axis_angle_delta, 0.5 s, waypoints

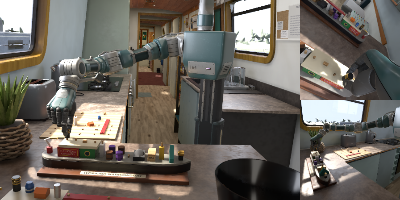R 744 -149 122, 3 3 -100, 86 50 4, 3, tips 16 34 124, 16 59 125, 7 45 62, -10 43 55, -22 42 51. Base. Camera 1281 546 419, -80 -56 -21, -57 82 4

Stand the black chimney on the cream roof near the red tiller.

position: 0.0 0.0 -1.4; rotation: 0.17 -0.52 -0.84 0.1; gripper: 0.0; thumb: 0.2 1.6 -0.6; index: 0.2 -1.6 -0.6; middle: 0.0 0.0 0.0; ring: 0.0 0.0 0.0; little: 0.1 -0.1 0.0
base: 0.0 0.0 0.0
